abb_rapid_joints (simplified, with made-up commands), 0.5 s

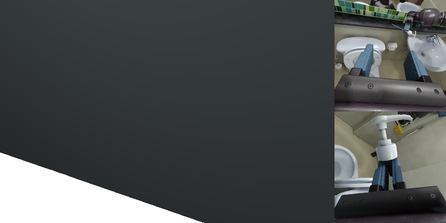R joints 81 90 -88 88 5 87 172, 571 -363 137, -24 96 -10, 27 17 95, 11. L joints 76 44 -11 129 -105 76 32, 532 47 370, 44 -83 -34, -86 -50 12, 61. Torso joints 189. Camera 1535 -676 911, -80 24 -55, 32 95 -5
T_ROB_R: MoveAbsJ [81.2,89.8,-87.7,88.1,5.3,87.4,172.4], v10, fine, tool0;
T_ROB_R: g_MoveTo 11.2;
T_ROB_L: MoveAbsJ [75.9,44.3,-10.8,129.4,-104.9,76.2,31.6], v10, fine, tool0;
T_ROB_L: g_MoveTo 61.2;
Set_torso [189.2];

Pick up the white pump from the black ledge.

T_ROB_R: MoveAbsJ [90.5,90.9,-105.1,103.7,35.7,68.4,171.2], v150, fine, tool0;
T_ROB_R: g_MoveTo 0.0;
T_ROB_L: MoveAbsJ [96.2,34.7,-32.5,107.9,-99.9,93.0,30.9], v300, fine, tool0;
T_ROB_L: g_MoveTo 56.0;
